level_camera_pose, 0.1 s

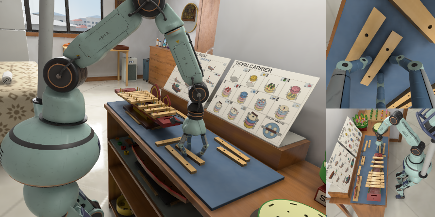R 145 473 812, 0 100 0, 82 0 57, 47, tips 0 -31 147, 27 16 147, -27 16 146. Base. Camera 501, 2 34 94, 100 -7 0
R536618453500600500582500557047t500500500i500500500m500500500 B500500500

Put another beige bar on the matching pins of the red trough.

R536618453500600500582500557030t500509500i492496500m507496500
